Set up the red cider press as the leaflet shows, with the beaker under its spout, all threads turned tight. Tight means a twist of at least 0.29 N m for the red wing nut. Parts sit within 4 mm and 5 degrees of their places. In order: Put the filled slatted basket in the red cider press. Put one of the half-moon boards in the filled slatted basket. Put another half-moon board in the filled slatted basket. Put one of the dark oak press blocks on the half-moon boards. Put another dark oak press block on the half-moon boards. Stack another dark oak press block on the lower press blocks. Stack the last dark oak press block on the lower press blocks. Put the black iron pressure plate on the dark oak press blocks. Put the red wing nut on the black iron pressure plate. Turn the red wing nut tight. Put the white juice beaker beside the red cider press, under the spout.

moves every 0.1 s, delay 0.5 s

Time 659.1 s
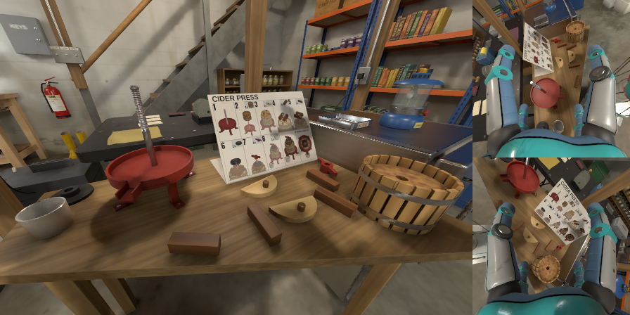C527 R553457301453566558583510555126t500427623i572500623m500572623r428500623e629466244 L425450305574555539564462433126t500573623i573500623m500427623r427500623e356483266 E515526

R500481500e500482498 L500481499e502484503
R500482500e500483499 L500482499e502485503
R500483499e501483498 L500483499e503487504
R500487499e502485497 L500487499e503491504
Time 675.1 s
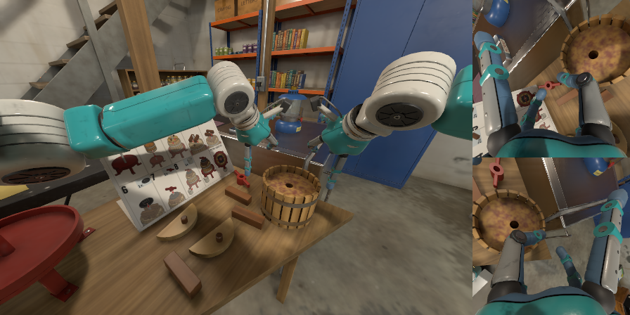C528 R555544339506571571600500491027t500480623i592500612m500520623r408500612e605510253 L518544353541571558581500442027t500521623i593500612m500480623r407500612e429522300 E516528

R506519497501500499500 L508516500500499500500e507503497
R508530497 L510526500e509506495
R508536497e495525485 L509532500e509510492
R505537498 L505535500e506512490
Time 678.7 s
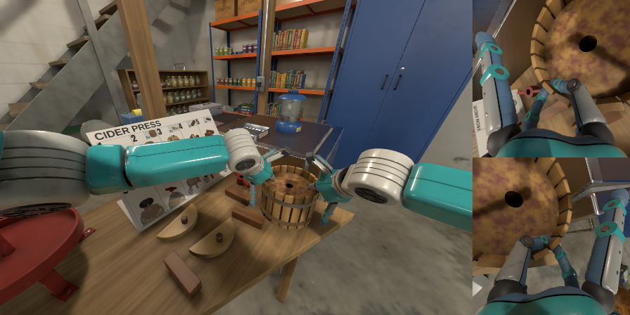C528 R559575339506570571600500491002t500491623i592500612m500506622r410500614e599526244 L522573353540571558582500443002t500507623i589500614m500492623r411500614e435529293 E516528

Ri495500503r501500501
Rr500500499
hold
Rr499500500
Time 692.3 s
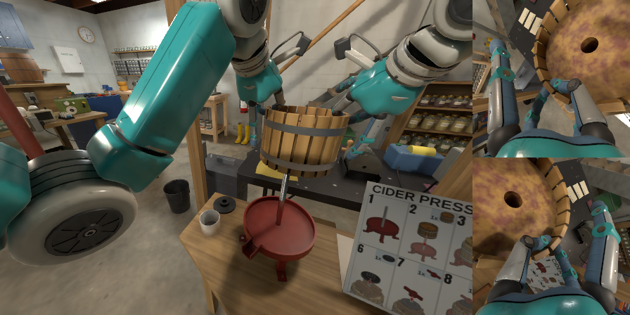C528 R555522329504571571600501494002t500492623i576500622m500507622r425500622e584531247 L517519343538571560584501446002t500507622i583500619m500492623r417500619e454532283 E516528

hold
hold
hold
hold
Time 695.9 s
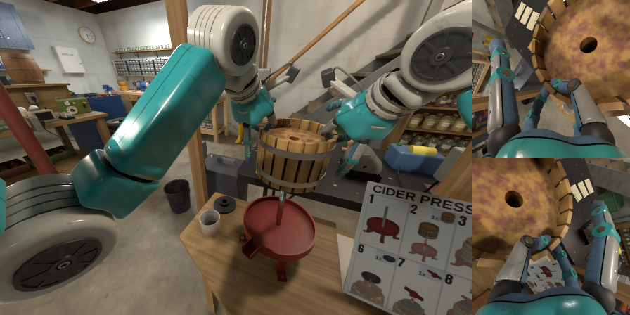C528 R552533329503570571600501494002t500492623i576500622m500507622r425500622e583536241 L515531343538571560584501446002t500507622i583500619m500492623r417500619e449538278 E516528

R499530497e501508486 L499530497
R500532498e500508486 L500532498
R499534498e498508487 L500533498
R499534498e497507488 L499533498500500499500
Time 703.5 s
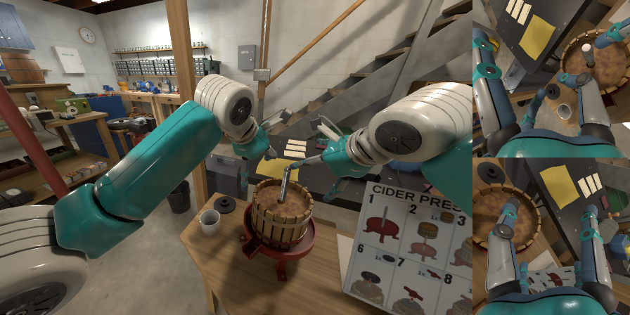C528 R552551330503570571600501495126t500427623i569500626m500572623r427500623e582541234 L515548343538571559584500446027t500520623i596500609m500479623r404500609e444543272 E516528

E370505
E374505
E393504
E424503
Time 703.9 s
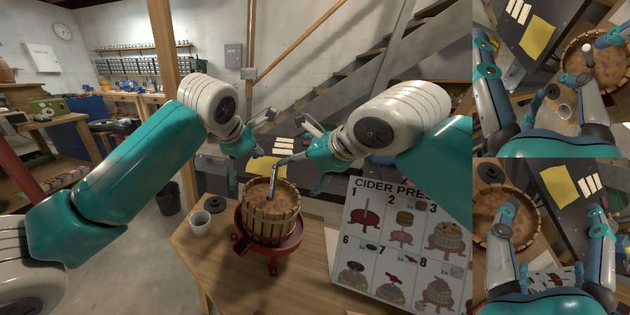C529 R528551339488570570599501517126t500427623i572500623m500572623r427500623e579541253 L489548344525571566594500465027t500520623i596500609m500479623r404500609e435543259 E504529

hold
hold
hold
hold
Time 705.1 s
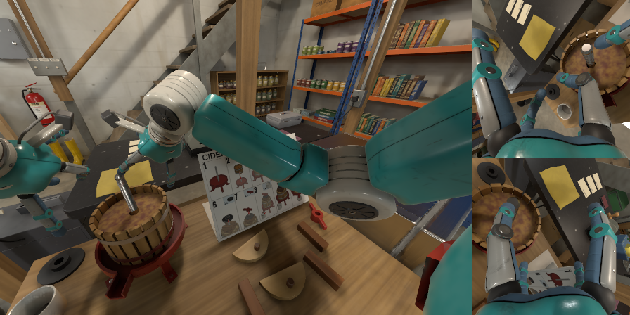C530 R449550333446570546565501576126t500427623i573500623m500572623r427500623e544540298 L416547312477571567594500533027t500520623i596500609m500479623r404500609e429542212 E464530

R516508494506484496500t500505500i489500500m500489500r511500500 L468485463506492490500e490506475
R516509493506483496500t500505500i488500500m500488500r512500500 L467485463506492490500
R517510493506483496500t500506500i489500500m500489500r511500500 L467485463507492491500
R517509494506483496500t500508500i488500500m500488500r512500500e526490512 L467485463507492491500
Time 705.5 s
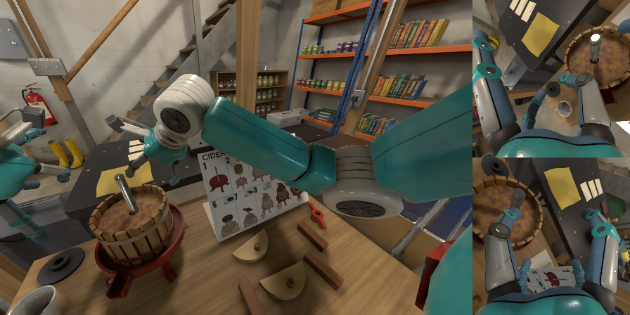C530 R453552331443570543555495583108t500439624i561500624m500561624r439500624e551541300 L409544304477569568592492539027t500520623i596500609m500479623r404500609e428545205 E464530

R516509493506483495500t500508500i488500500m500488500r512500500e525488513 L467485463506492490500
R516508494507483495500t500509500i488500500m500488500r512500500e523488512 L467485464506492490500
R516509494506484496500t500508500i488500500m500488500r512500500e522488511 L468485464506492490500
R516509494506484496500t500511500i489500500m500489500r511500500 L469486465506492491500
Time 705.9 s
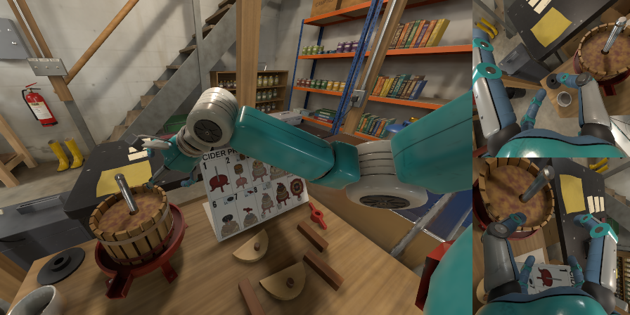C530 R461557328437570533529482594086t500447623i546500623m500546623r454500623e563539304 L392538286479565573583473549027t500520623i596500609m500479623r404500609e424548194 E464530

R516508493506483496500t500512500i494500500m500494500r506500500 L471487468505492492500
R516508493506483496500t500512500i496500500m500496500r504500500 L476488473504494493500
R516509494506483496500t500502499i496500499m500496499r504500499 L481490479504495495500
R516509494506483495500t500504498i491500497m500491497r509500497 L486493485503496497500
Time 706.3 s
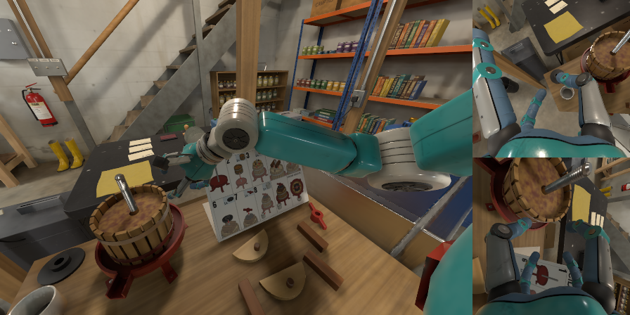C530 R468562325434572523503472596062t500457623i533500623m500533623r467500623e574534309 L377531270479561576571456555027t500520623i596500609m500479623r404500609e421548187 E464530

R516509494507483495500t500502500i499500500m500499500r501500500 L491496490501498498500
R515509494507483496500t500506500i496500499m500496499r504500499 L496497495
R515508493506483496500t500508498i493500497m500493497r507500497 L499498498500499499500
R516508493506483496500t500501501i502500501m500502501r498500501
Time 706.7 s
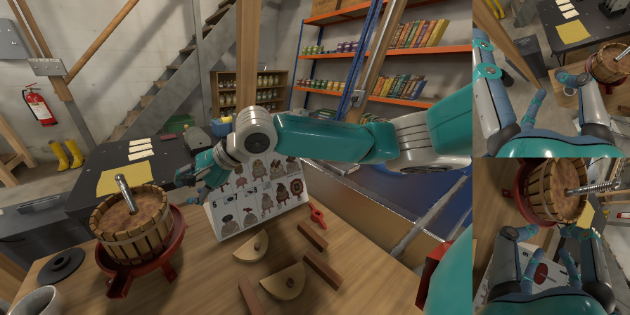C530 R475566322434574512476464590043t500470623i526500623m500526623r474500623e582527314 L366527258478558579560444558027t500520623i596500609m500479623r404500609e417547184 E464530

R516509493506483496500t500500501i505500502m500505502r495500502
R515509494506483495500
R515509494506484495500
R516509493506484496500
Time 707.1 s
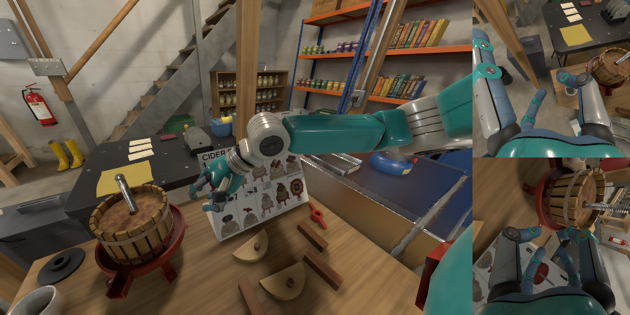C530 R482571319438578503451458577032t500475622i520500622m500520622r480500622e587521318 L364526255478557579557442558027t500520623i596500609m500479623r404500609e416546183 E464530

R516509493506483496500i501500500m500501500r499500500
R516509493506483495500
R515509493507483495500
R515509493507483496500
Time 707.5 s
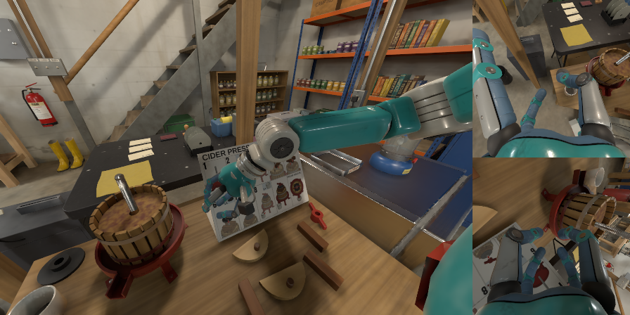C530 R488575316442582496433456560036t500474623i524500623m500524623r476500623e589515321 L364526255478557579557442558027t500520623i596500609m500479623r404500609e416546183 E464530

R515509493506483496500
R515509493506483495500
R516509494506483495500
R516508493506483496500
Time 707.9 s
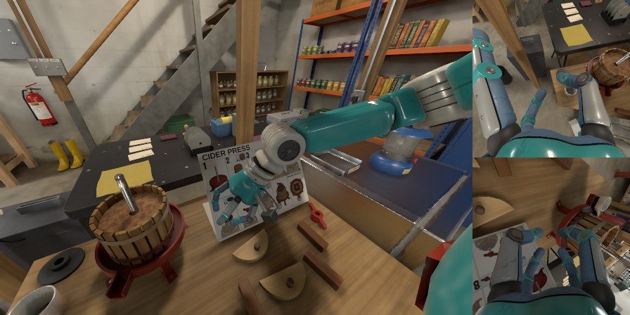C530 R496580313451586489416456533037t500475623i525500623m500525623r475500623e590510323 L364526255478557579557442558027t500520623i596500609m500479623r404500609e416546183 E464530

R516509492506484496500
R515509492507484495500
R515509493507483495500
R515509493506483496500
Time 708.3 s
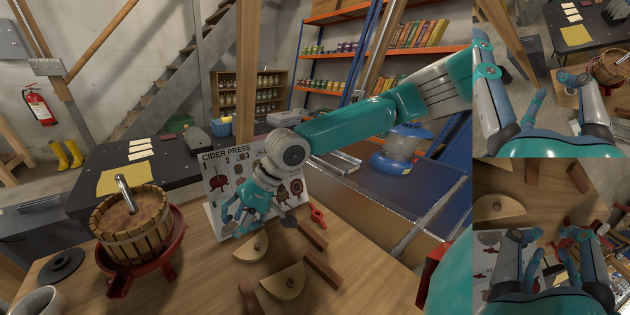C530 R503585310460591486408460506037t500475623i525500623m500525623r475500623e590507324 L364526255478557579557442558027t500520623i596500609m500479623r404500609e416546183 E464530

R516509493506483496500e496497503
R515509493506483495500
R515509493506484495500
R515509492506484496500
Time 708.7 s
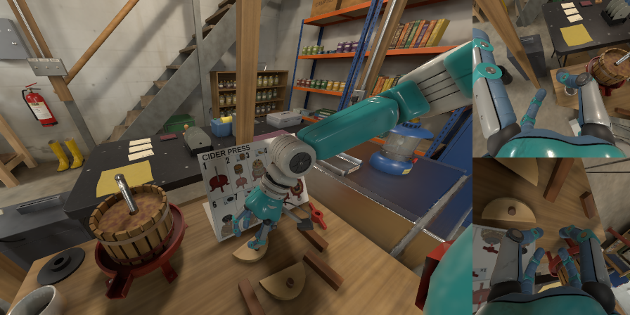C530 R509589307469594486408466482037t500475623i525500623m500525623r475500623e589506325 L364526255478557579557442558027t500520623i596500609m500479623r404500609e416546183 E464530

R516509492507483496500
R516509492507483496500
R515509493506483496500
R515510493506483495500
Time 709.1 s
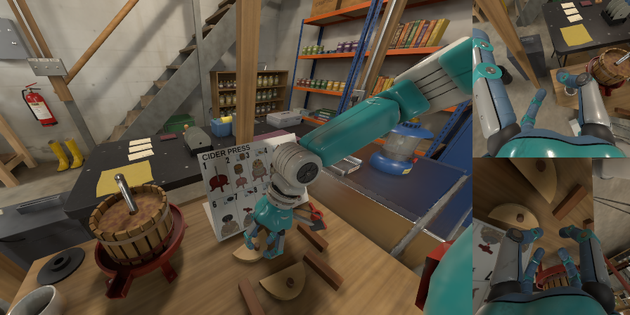C530 R517594304480597488415477453037t500475623i525500623m500525623r475500623e588505326 L364526255478558579557442558027t500520623i596500609m500479623r404500609e416546183 E464530

R515510493507484495500
R515509493506484496500
R514508493505485496500
R512506494505488497500
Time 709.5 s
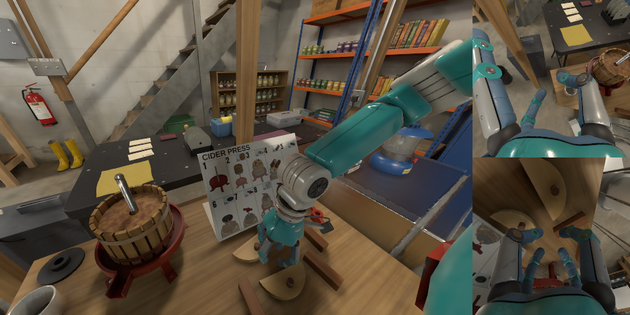C530 R524598300488599493430487430037t500475623i525500623m500525623r475500623e587507326 L364526255478557579557442558027t500520623i596500609m500479623r404500609e416546183 E464530

R510505495504490497500
R507503496503493498500
R504501498502496499500
R502500498501498499500
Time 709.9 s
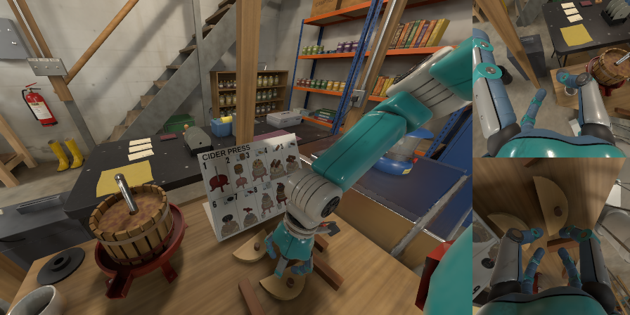C530 R530602298495600499446496416037t500475623i525500623m500525623r475500623e586509325 L364526255478557579557442558027t500520623i596500609m500479623r404500609e416546183 E464530

R501500499
hold
hold
hold
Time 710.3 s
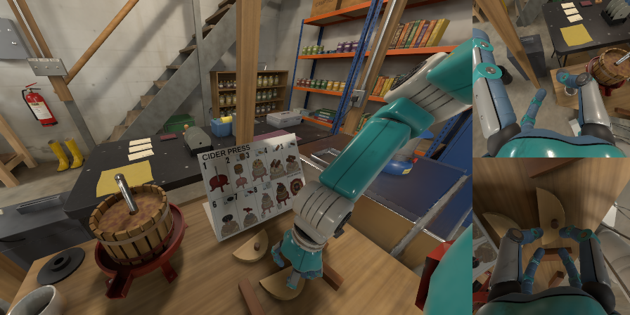C530 R534605296498600505458503409037t500475623i525500623m500525623r475500623e586510325 L364526255478557579557442558027t500520623i596500609m500479623r404500609e416546183 E464530

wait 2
R501506498
R502514497
R502521497499500501500
R501524498
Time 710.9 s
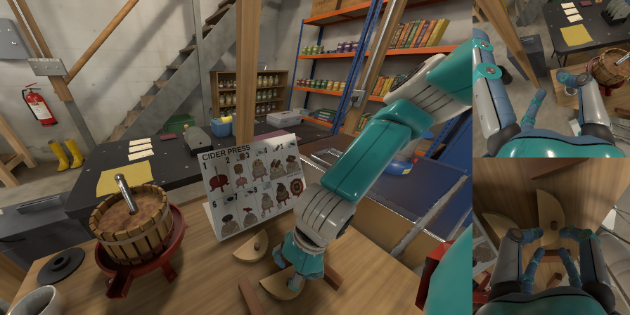C530 R534605296499600505459504409037t500475623i525500623m500525623r475500623e586510325 L364526255478557579557442558027t500520623i596500609m500479623r404500609e416546183 E464530

R501522499
R500518500
R500512500
R501508499
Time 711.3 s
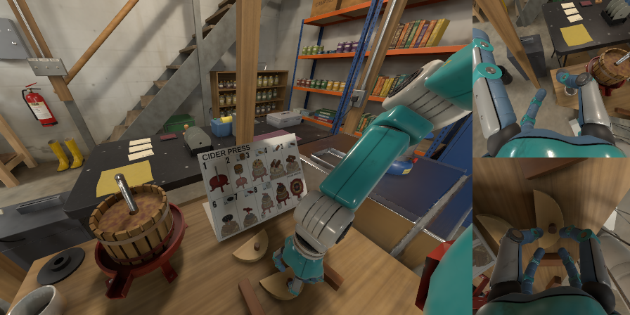C530 R534611295498600504459503409037t500475623i525500623m500525623r475500623e585514323 L364526255478557579557442558027t500520623i596500609m500479623r404500609e416546183 E464530

hold
R500500500
hold
hold
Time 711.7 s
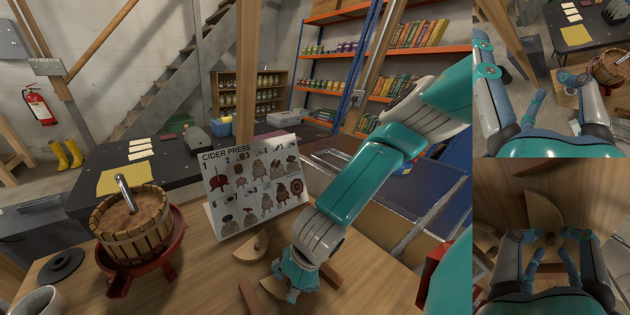C530 R534619295498600504459502409037t500475623i525500623m500525623r475500623e583519320 L364526255478558579557442558027t500520623i596500609m500479623r404500609e416546183 E464530

Rt500505500i495500500m500495500r505500500
Ri494500500m500494500r506500500
Rt500506500
Rt500506500i494500500m500494500r506500500
Rt500505500i494500500m500494500r506500500
Rt500506500i494500500m500494500r506500500
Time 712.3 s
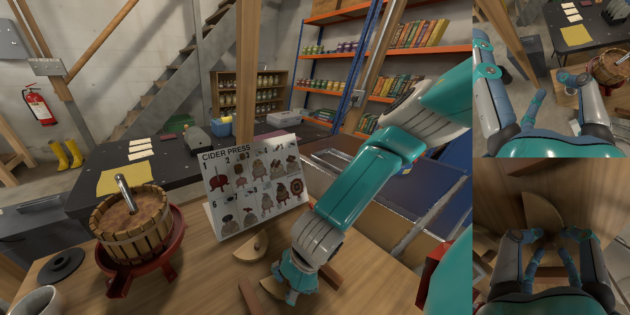C530 R535621295498600504459503409036t500476623i525500623m500525623r475500623e583519320 L364526255478557579557442558027t500520623i596500609m500479623r404500609e416546183 E464530

Rt500506500i494500500m500494500r506500500
Rt500506499i494500499m500494499r506500499
Rt500502499i497500499m500497499r503500499
Rt500505497i493500496m500492496r508500496
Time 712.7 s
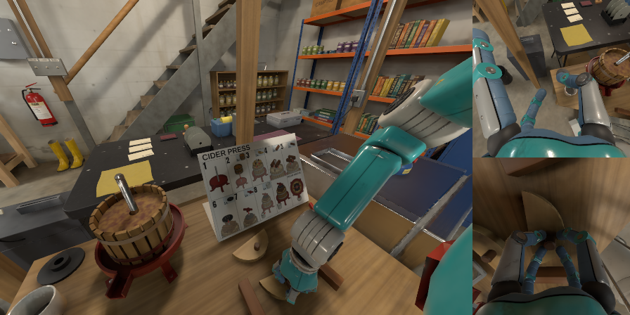C530 R535621295498600504459503409021t500483623i518500624m500518624r482500624e583519320 L364526255478557579557442558027t500520623i596500609m500479623r404500609e416546183 E464530

Rt500508495i488500493m500487493r512500493
Rt500510495i485500492m500485492r515500492
Rt500510495i486500493
hold
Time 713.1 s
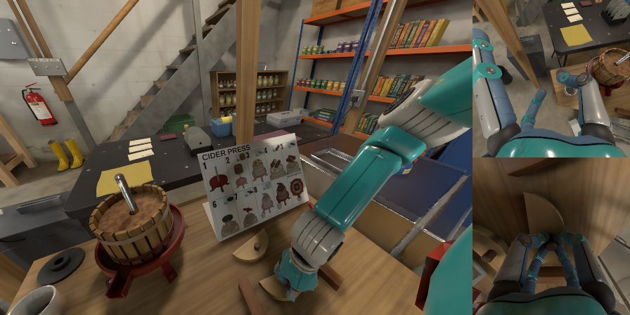C530 R535621295498600504459503409013t500487623i513500623m500513624r487500623e583519320 L364526255478557579557442558027t500520623i596500609m500479623r404500609e416546183 E464530

hold
R500490500
R500481500
R500476500
R500475499
R500479499
R500486499
R501493499
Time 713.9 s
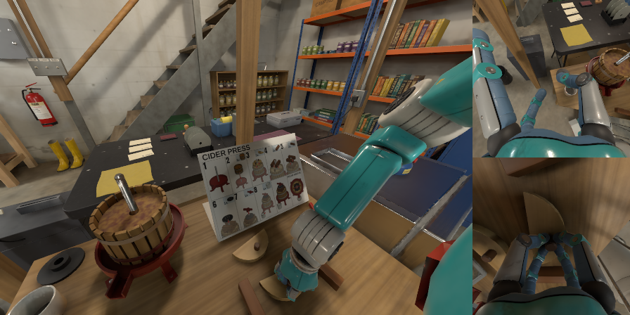C530 R534618295498600504459502409013t500487623i513500623m500513623r487500623e584517321 L364526255478557579557442558027t500520623i596500609m500479623r404500609e416546183 E464530

hold
hold
R498496502500496500500
R496493504500492500500e492492507
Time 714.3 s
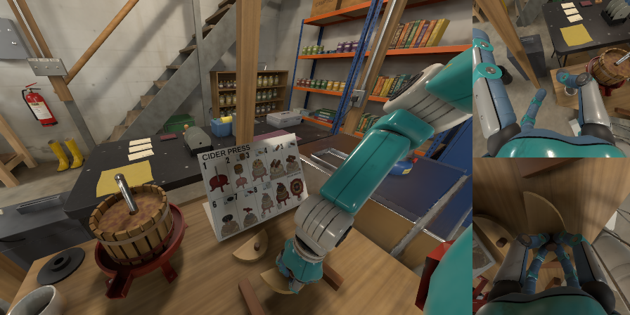C530 R534608295498600504459503409013t500487623i513500623m500513623r487500623e586513323 L364526255478557579557442558027t500520623i596500609m500479623r404500609e416546183 E464530

R493491507500488500500
R491489510500485499500
R490487511500483499500
R490487511500482500500
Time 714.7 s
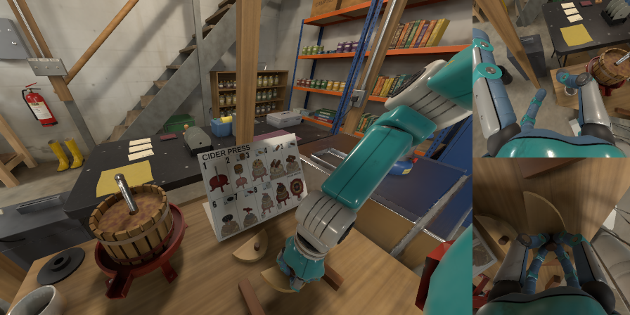C530 R534608295498600504460503409013t500487623i513500623m500513623r487500623e586512324 L364526255478557579557442558027t500520623i596500609m500479623r404500609e416546183 E464530

R489487512500481500500
R489486513500481500500
R488486514500482500500
R488486514500482500500
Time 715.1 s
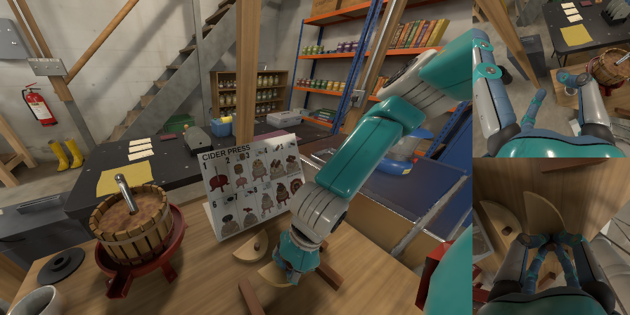C530 R531604299498600503478503402013t500487623i513500623m500513623r487500623e581506328 L364526255478557579557442558027t500520623i596500609m500479623r404500609e416546183 E464530

R487487513500481500500
R487487514501481500500
R486486514501482500500
R486486514500482500500
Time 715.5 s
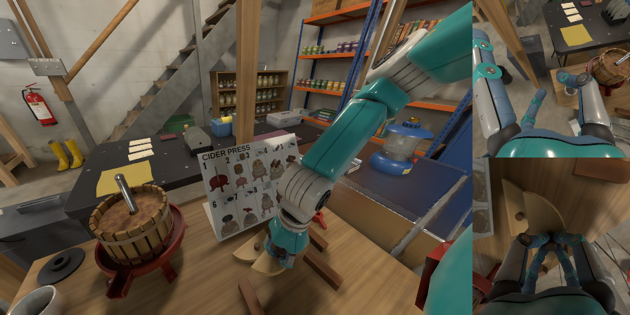C530 R526599305497600502507502400013t500487623i513500623m500513623r487500623e576499333 L364526255478557579557442558027t500520623i596500609m500479623r404500609e416546183 E464530

R485486514500481500500
R485486515500481500500
R485487514500482500500
R485488513500483500500
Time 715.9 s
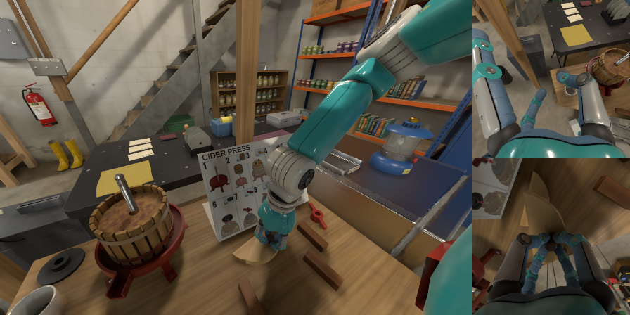C530 R520594311496600502535503406013t500487623i513500623m500513623r487500623e570491336 L364526255478557579557442558027t500520623i596500609m500479623r404500609e416546183 E464530

R488490511500486500500
R490491509500489500500
R493493505500492500500
R495495503501495500500
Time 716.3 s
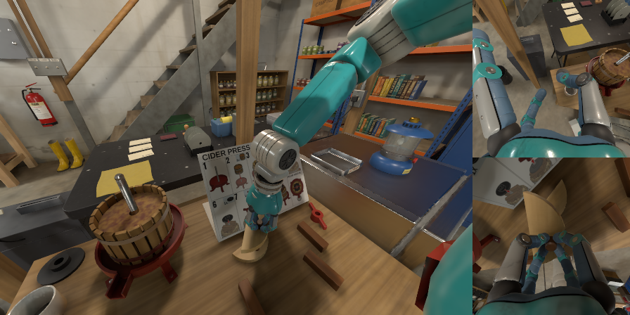C530 R514588318496600500560502420013t500487623i513500623m500513623r487500623e564484338 L364526255478557579557442558027t500520623i596500609m500479623r404500609e416546183 E464530

R498497501
R500498501500499500500
hold
hold
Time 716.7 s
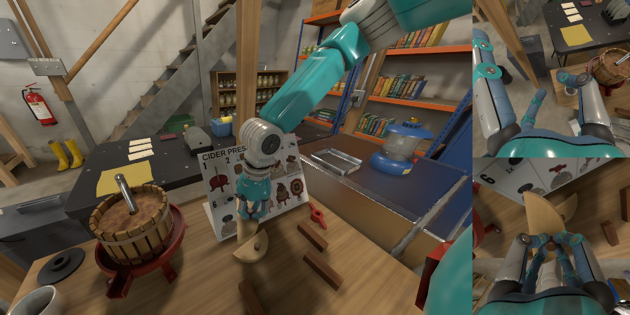C530 R508584323496600499575502434013t500487623i513500623m500513623r487500623e560480338 L364526255478558579557442558027t500520623i596500609m500479623r404500609e416546183 E464530

R499498498 L500499499 B500499501
B500499510
B500499527
L500498497 B500499545
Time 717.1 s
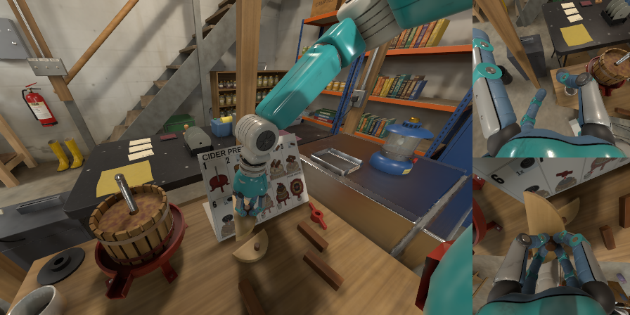C530 R508584323496600499577502436013t500487623i513500623m500513623r487500623e559479338 L364526255478558579557442558027t500520623i596500609m500479623r404500609e416546183 E464530

B500501555
R499499500 B500502559
B500504558
B501505549
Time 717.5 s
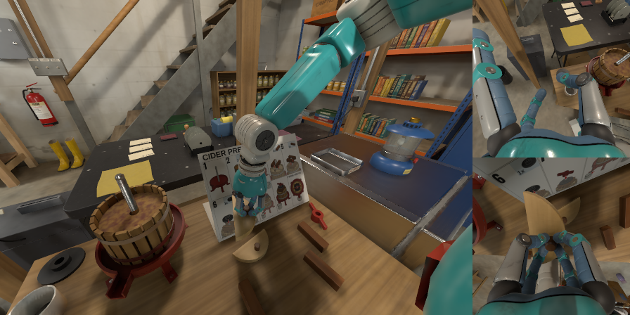C530 R507584323496600499577502436013t500487623i513500623m500513623r487500623e557479339 L364526255478558579557442558027t500520623i596500609m500479623r404500609e417546182 E464530

B501507533
B500509515
R502499500 L501499501
hold
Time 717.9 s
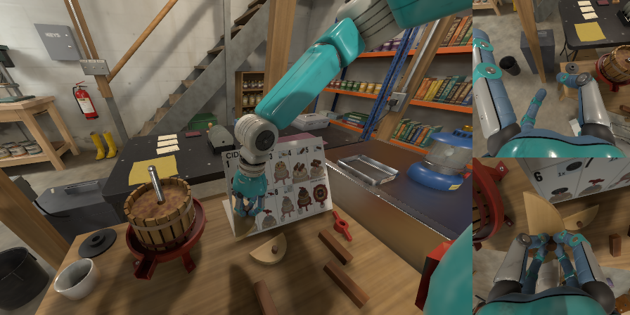C530 R507584323496600499577502436013t500487623i513500623m500513623r487500623e556479339 L363526254478558579557442558027t500520623i596500609m500479623r404500609e417546181 E464530

hold
hold
hold
hold
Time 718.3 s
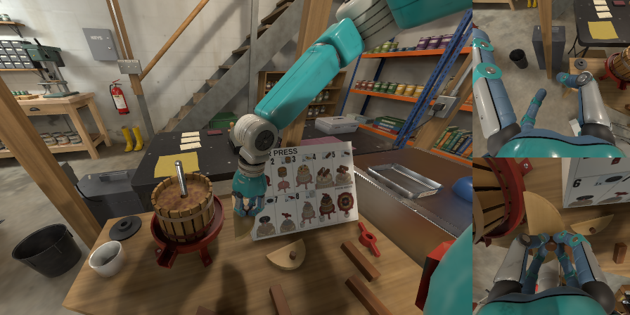C530 R507584323496600499577502436013t500487623i513500623m500513623r487500623e559479338 L363526254478558579557442558027t500520623i596500609m500479623r404500609e416546183 E464530

hold
hold
hold
R500488498500504500500 B500500500
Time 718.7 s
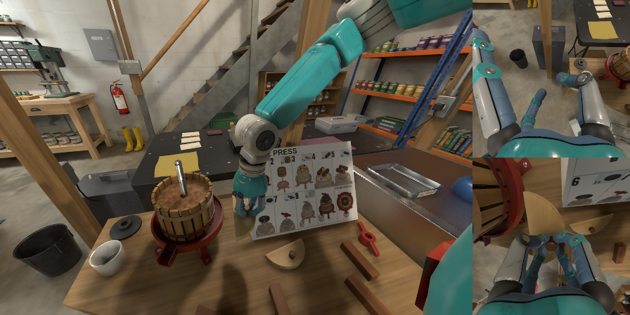C530 R507584323496600499577502436013t500487623i513500623m500513623r487500623e559479338 L363526255478558579557442558027t500520623i596500609m500479623r404500609e416546183 E464530

R499476497500508500500
R498462494500511500500
R497454495500515500500
R495449496500517500500
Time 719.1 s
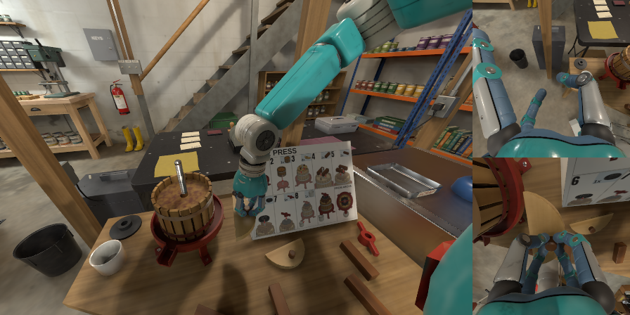C530 R507584323496600499577502436013t500487623i513500623m500513623r487500623e559479338 L363526255478558579557442558027t500520623i596500609m500479623r404500609e416546183 E464530

R496446494500518500500 L501499501
R496444493500519500500
R494444493499519500500e506467495 L501498499
R493445494499518500500e505468494
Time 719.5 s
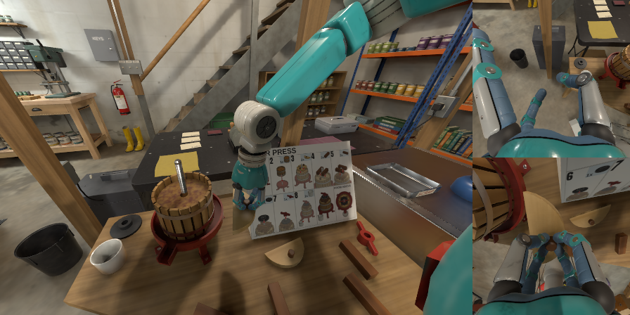C530 R506572322496600500567502426013t500487623i513500623m500513623r487500623e562471339 L363526255477557579557442558027t500520623i596500609m500479623r404500609e416546183 E464530

R493445494500518500500e505471493
R493445494500519500500e504472492
R492444494499519500500e503472491
R491444495499518500500e500472490
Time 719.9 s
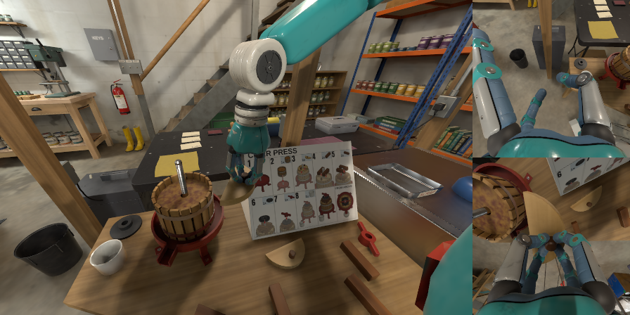C530 R504549320496600501544503410013t500487623i513500623m500513623r487500623e566457337 L364526255478557579557442558027t500520623i596500609m500479623r404500609e416546183 E464530

R491445496500518500500e499473489
R491445496500518500500e498475489
R491447496500518500500e496477489
R490452497500519500500e493479490
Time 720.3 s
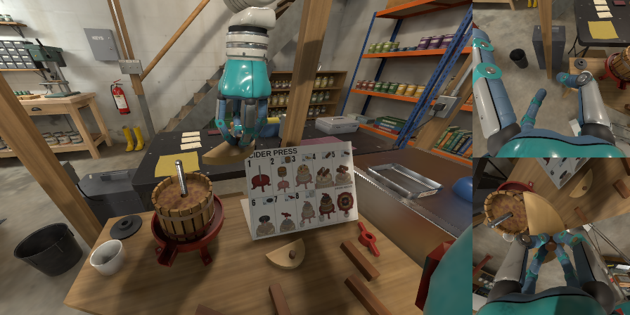C530 R501525318496600502516503401013t500487623i513500623m500513623r487500623e568444333 L364526255478558579557442558027t500520623i596500609m500479623r404500609e416546183 E464530

R489458497499519500500e491482490
R489465498499518500500e490484491
R489472498500518500500
R489479499500519500500
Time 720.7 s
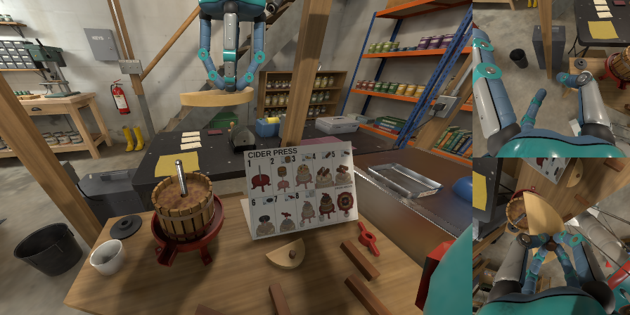C530 R497501316497600503488503401013t500487623i513500623m500513623r487500623e568432328 L364526255478558579557442558027t500520623i596500609m500479623r404500609e416546183 E464530

R488486499500519500500
R488493500500518500500 L500499498
R488497501500518500500
R488499501500518500500
